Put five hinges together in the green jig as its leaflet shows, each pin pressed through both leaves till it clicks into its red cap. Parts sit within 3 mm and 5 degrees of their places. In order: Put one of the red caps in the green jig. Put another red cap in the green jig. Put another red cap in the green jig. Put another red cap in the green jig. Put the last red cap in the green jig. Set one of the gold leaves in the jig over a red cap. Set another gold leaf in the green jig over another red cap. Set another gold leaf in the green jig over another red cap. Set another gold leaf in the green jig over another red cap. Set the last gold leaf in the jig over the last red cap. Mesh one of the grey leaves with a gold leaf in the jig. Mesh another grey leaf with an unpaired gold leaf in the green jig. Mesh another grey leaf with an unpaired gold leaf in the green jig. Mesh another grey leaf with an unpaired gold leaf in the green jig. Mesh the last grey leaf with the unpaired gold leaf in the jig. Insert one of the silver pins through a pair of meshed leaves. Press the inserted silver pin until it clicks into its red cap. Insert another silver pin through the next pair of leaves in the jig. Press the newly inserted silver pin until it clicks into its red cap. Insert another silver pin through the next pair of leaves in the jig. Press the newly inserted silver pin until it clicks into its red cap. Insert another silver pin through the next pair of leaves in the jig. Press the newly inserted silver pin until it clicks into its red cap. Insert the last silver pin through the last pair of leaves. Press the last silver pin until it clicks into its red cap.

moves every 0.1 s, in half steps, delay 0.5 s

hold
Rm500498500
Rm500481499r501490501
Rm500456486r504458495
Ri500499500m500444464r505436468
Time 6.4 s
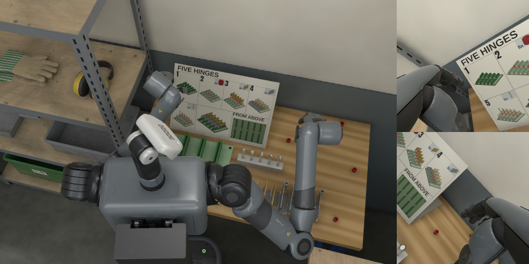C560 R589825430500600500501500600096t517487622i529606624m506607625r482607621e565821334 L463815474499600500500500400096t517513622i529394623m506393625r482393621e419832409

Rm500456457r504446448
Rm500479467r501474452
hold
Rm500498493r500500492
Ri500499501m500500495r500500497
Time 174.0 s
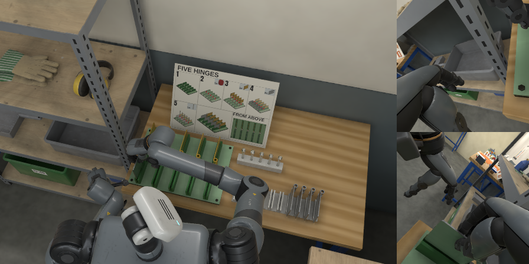C560 R431855424493600501403493523000t517541623i524554625m506554624r487542557e535815373 L399872405499600499546500411096t517513622i529394623m506393625r482393621e377836301

R506506517
R507502520t505524489i499484493m500489495r500501500
R506502519
R506500519
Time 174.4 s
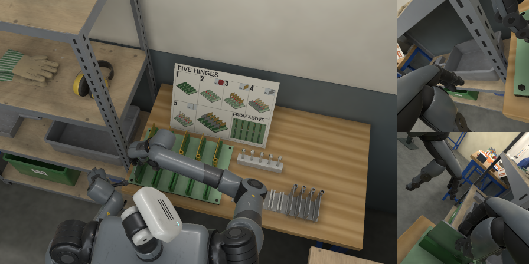C560 R431862424493600501403493524000t517541623i524554625m506554624r487542557e534817372 L399872405499600499546500411096t517513622i529394623m506393625r482393621e377836301

R506500519
hold
hold
hold
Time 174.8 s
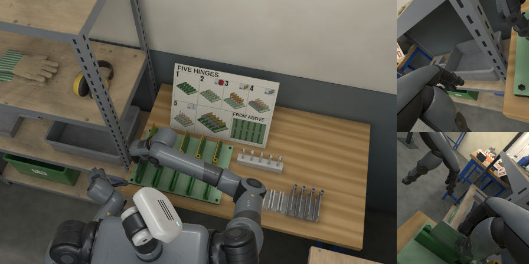C560 R432863427493600501403493523000t517541623i524554625m506554624r486542556e533817372 L399872405499600499546500411096t517513622i529394623m506393625r482393621e377836301

R500502500t502513495i499492497m500494497
Rt501500500i500499500m500499500
R500502500498500499500t500499500i500501500m500501500
Rt500499500i500502500m500502500
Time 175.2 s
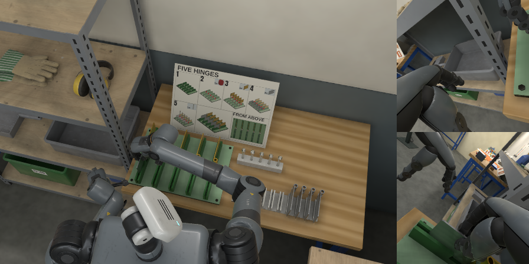C560 R433863430493600501403493523000t517541623i524554625m506554624r486543557e532816373 L399872405499600499546500411096t517513622i529394623m506393625r482393621e377836301

Rt500499500i500502500m500503500
Rt500498500i500503500m500503500
Rt500494500i501506500m500505500r500499504
R500500500t500494500i500505500r500499505
Rr500499505
Rr500499505
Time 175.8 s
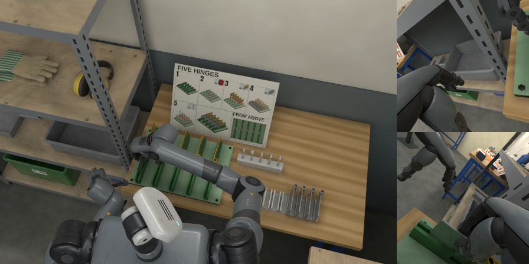C560 R433863430493600500403493523002t517538623i524556625m506556624r486543557e532816373 L399872405499600499546500411096t517513622i529394623m506393625r482393621e377836301

Rm500501500r500499505
Rr500499504
hold
hold
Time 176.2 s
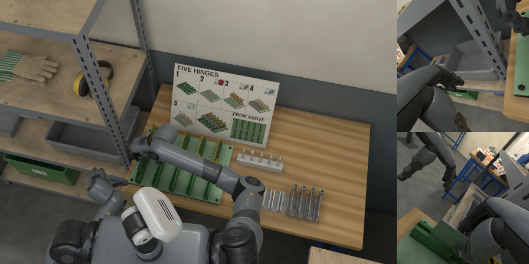C560 R433863430493600500403493524012t517533623i525562625m506561624r487542560e532816373 L399872405499600499546500411096t517513622i529394623m506393625r482393621e377836301

R500490500
R502478501r500500501
R507466498
R515458493
R541464488
